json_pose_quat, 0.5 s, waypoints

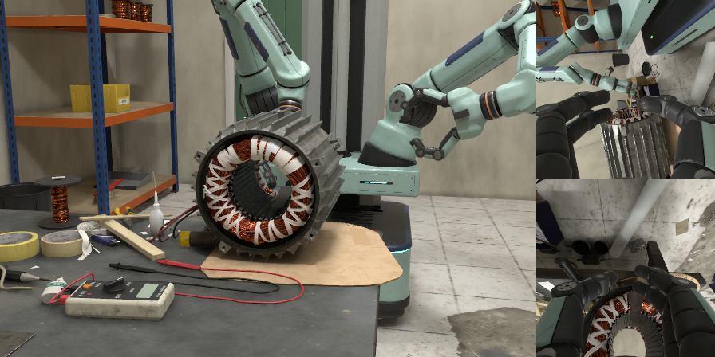R 489 -91 80, 45 -2 -89, 4 100 0, 26, tips 0 -25 176, 15 24 178, -15 23 178. L 500 208 219, -34 -88 -34, 15 31 -94, 42, tips 0 33 159, 15 -31 160, -15 -32 160. Camera 1899 170 390, -96 -20 -21, -21 98 0
{"right": {"position": [0.489, -0.091, 0.080], "rotation": [0.231, 0.019, 0.973, -0.004], "gripper": 0.026, "thumb": [0.000, -0.025, 0.176], "index": [0.015, 0.024, 0.178], "middle": [-0.015, 0.023, 0.178]}, "left": {"position": [0.500, 0.208, 0.219], "rotation": [0.097, -0.159, -0.803, 0.565], "gripper": 0.042, "thumb": [0.000, 0.033, 0.159], "index": [0.015, -0.031, 0.160], "middle": [-0.015, -0.032, 0.160]}}

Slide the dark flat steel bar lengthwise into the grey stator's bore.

{"right": {"position": [0.539, -0.083, 0.080], "rotation": [0.232, 0.019, 0.973, -0.005], "middle": [-0.015, 0.024, 0.178]}}
